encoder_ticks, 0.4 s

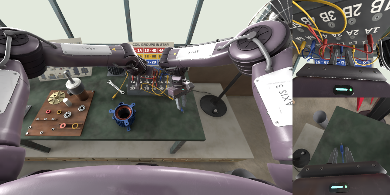R joints 101 4 -139 67 -79 42 110, 473 -175 31, -43 -25 -87, -50 87 0, 23. L joints 97 20 -116 84 -39 -23 136, 667 22 87, 64 -18 -75, 26 96 0, 23. Torso joints 637. Base. Head 2 55. Camera 130 2 589, 57 2 -82, 4 -100 0
3198,2095,469,2807,1145,2531,3300,23,3153,2272,728,3004,1606,1790,3593,23,637,0,0,2048,2072,2670

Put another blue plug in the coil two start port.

3172,2060,441,2772,1141,2546,3265,0,3264,2347,767,3131,1453,1874,3657,23,637,0,0,2048,2072,2669
